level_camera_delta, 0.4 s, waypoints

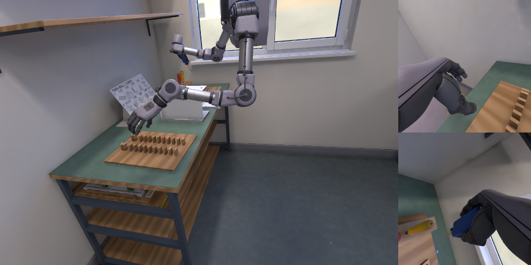R -180 299 1938, 28 89 37, -39 -24 89, 34, tips 0 19 122, 22 65 125, 5 71 126, -13 76 122, -31 63 109. L -309 403 866, -42 90 14, 72 24 65, 65, tips 15 -6 124, 24 -87 125, 5 -87 125, -14 -86 122, -36 -87 109. Base. Camera 1417, -5 47 88, 99 11 0

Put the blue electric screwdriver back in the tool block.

R485501545489527519485t510539487i498480492m500485495r501493499l500500500 L500500500500500500499t500500500i500500500m500500500r500500500l499500499 B500500500
